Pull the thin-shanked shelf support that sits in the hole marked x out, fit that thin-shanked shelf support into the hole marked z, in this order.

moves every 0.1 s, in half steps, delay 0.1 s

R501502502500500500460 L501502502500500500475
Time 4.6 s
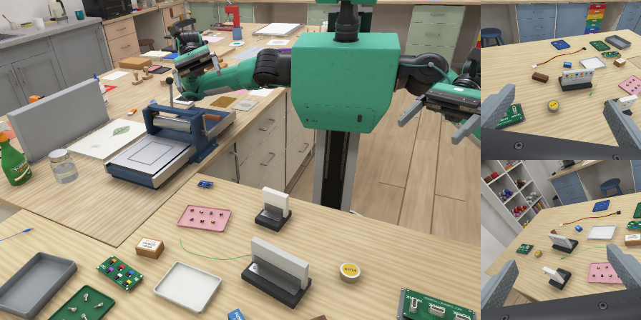C533 R467584488521528406405530488110e443631607 L592591411423537448446507584110e690645440

R501506498501500502460 L492504502498502494500
R502514491501498504460 L480510504495506489500
R503524480504496505500 L466516506490508480500
R503532474504496505500 L455522509488512472500
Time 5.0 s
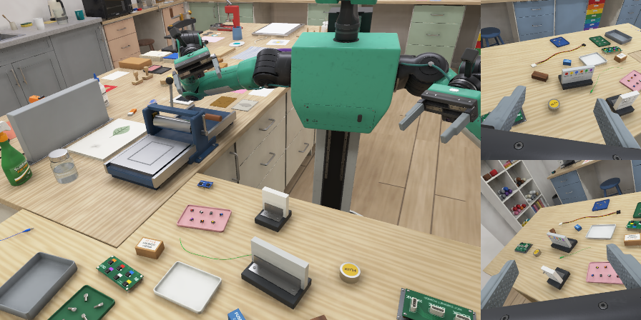C533 R467585487521528406405529488110e443631607 L590591412424539449448510585085e689644439

R502538470504494507460 L449524511484514467500
R504540472505494509460 L449524511484514467500
R504538472505494509474 L451524512486516467500
R506540471505494509500 L452522514486518467500
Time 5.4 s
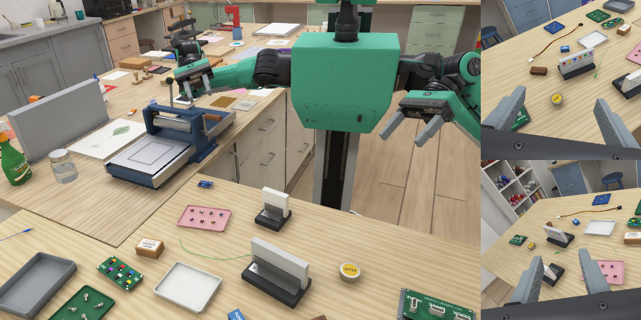C533 R467592481523532408404525485044e441628606 L580596413429550450460529587085e681637431

R506540471505494509500 L453522518487520468500
R509540473507494509500 L455520517487520468500
R509538474507492509500 L457520519489520468500
R509538474505492509500e485470485 L458518520489520468500
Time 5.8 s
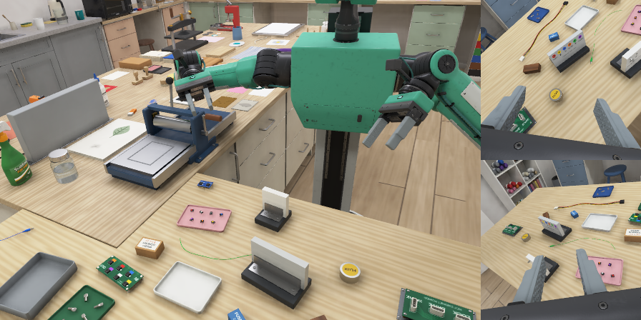C533 R469601474526538411404519480038e438624603 L569601416437563455484546587085e671630423

R509540474504492507500e486470487 L458518520489522470500
R512542476504492507500 L460518522490524472500
R514540477505490509500 L462520521490524472500e467450480
R514540477506490507500 L463518523490524472500e472444481
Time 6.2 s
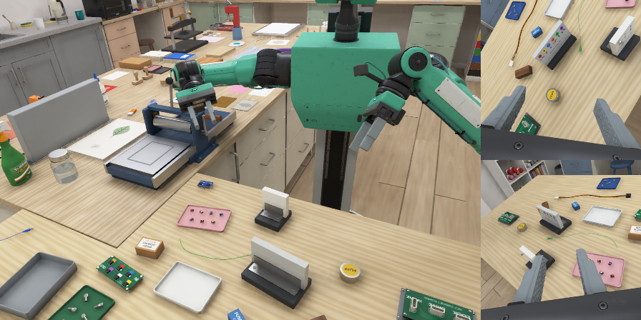C533 R471609468529542414404514475038e435618600 L560605420445573459508554584085e660623418

R514542475506488507500e482482474 L462516521490526472500e470442484
R511544474506488507500e483486471 L460520520492528473500e469444486
R511546472504488505500 L461522517492528473500e468452489
R510548470504488505500 L459520518493528475500e456468492
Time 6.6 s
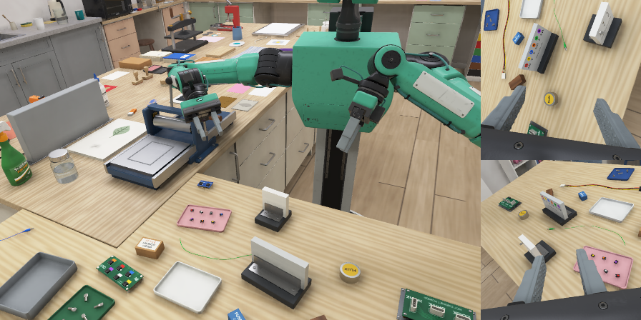C533 R474615465533546418406511468038e432614596 L553607425452579462531556577085e653611415

R508550471505486503500 L459522516493528475500e457466494
R507550467505484503500 L458524512493530475500e467452495
R483504490501504498500 L494506481504494505500e509512502 B500500500
L506500469
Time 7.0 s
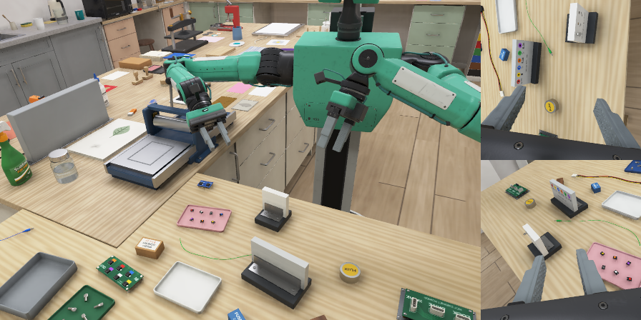C533 R480623463540549422409508459038e429608591 L547610431459585466557553563085e645603413

hold
hold
hold
R494508502 B500500500
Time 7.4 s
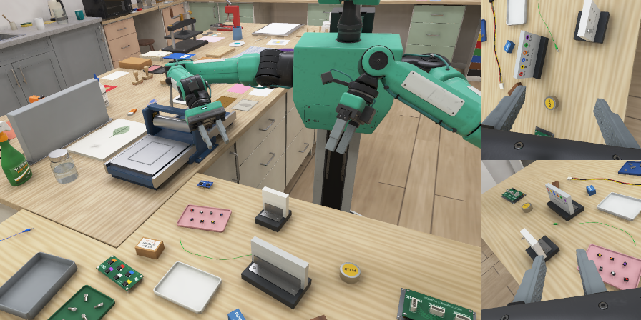C533 R479621462537548421408509463038e430611592 L550609427456583465546554570085e648607413

R501508504
R506508505
R504508501
hold
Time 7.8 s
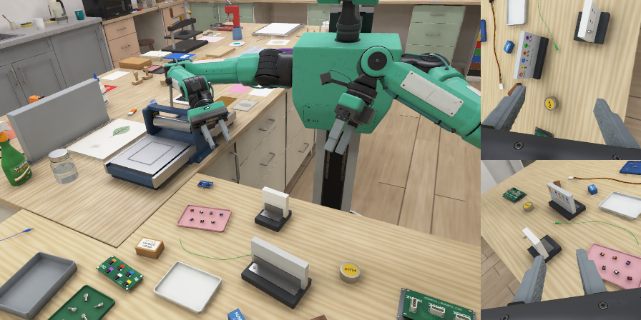C533 R480621463537548420408509463038e430611593 L549610427456583465546554570085e648607413

R496504499
hold
hold
R496504499 B500502499
B500510495
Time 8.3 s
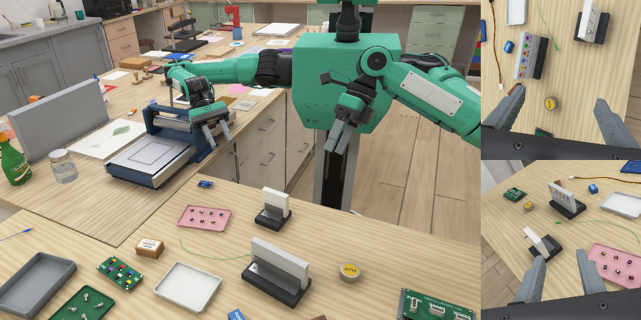C533 R481621463537548420408509463038e430611593 L549610427456583465546554570085e648607413

B499523487
B499538479
B499550473
B499558469
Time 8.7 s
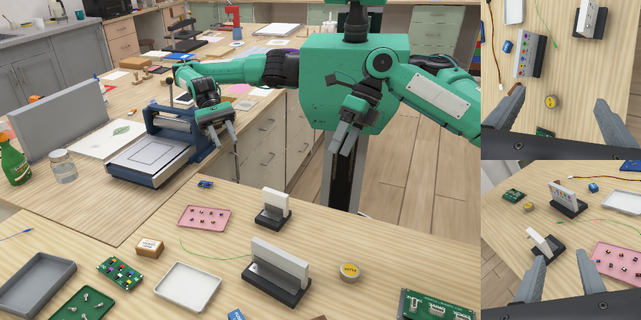C533 R485622464534548419406510466038e440611595 L551610425456583467549554569085e651607409

B499562466
B500561466
B500556469
B499546475
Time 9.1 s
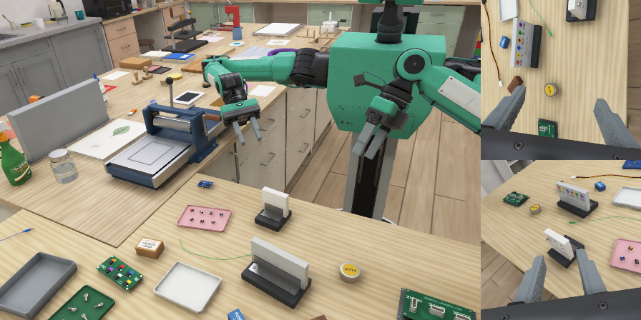C533 R501622465526548416404509475038e468611600 L564610421452583471555554564085e661607395

B499534482
B500519490
hold
hold
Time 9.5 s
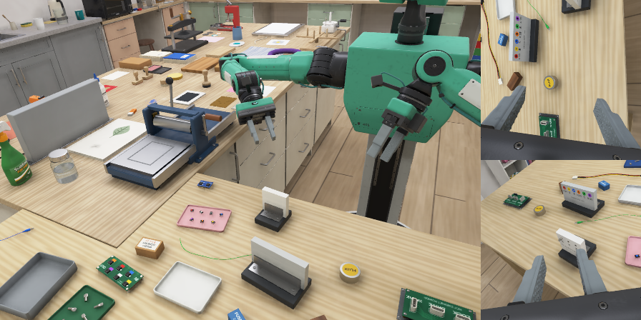C533 R512622465521548415402509481038e485611602 L572610417451583474558554561085e667607387

hold
hold
hold
hold
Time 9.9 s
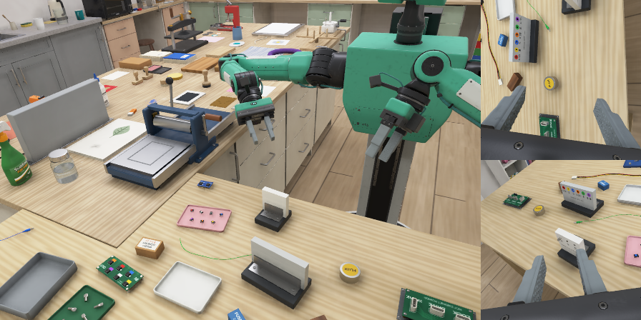C533 R511622465522548415402509481038e485611602 L571610418451583474559554561085e667607387

hold
R492512494501498504500 L483504513498508499500
R482526487505494509500 L462510528494518500500
R467542478508488512500 L439516541491526498500
